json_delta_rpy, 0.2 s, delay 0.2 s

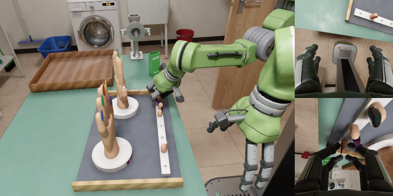R 464 -192 913, 24 -52 -82, 90 43 0, 17, tips 19 -15 147, 18 18 147, -18 11 147, -18 -10 147. L 339 167 987, 14 -10 -99, 14 -98 12, 126, tips 18 74 147, 18 -74 147, -18 -74 147, -18 74 147. Base. Camera 543 454 1366, -5 -81 -59, -100 8 -3

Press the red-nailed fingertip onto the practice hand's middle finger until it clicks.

{"right": {"grip": 0.01, "thumb": {"thumb_x": -0.1, "thumb_y": 10.8, "thumb_z": -3.9}, "index": {"index_x": 0.0, "index_y": -13.3, "index_z": -4.7}, "middle": {"middle_x": 0.0, "middle_y": -10.1, "middle_z": -6.4}, "ring": {"ring_x": 0.0, "ring_y": 10.1, "ring_z": -6.4}}}
